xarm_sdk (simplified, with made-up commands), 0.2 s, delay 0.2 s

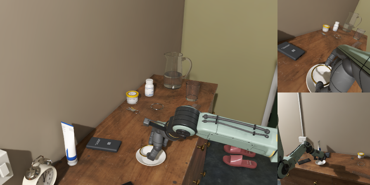R 560 -36 48, 35 12 -93, 33 -95 0, 36, tips 23 19 134, 21 94 134, 8 54 78, -13 51 69. Camera 309 627 612, 37 -83 -42, -91 -41 0
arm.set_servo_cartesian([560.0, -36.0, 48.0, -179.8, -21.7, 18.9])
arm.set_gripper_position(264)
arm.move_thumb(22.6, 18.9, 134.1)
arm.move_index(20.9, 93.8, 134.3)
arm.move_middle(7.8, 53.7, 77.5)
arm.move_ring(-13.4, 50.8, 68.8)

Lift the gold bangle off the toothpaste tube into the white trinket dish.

arm.set_servo_cartesian([560.6, -35.6, 28.1, -179.8, -21.7, 18.9])
arm.set_gripper_position(151)
arm.move_thumb(22.4, 24.7, 132.5)
arm.move_index(21.7, 86.9, 132.9)
arm.move_middle(7.8, 53.7, 77.4)
arm.move_ring(-13.4, 50.9, 68.7)
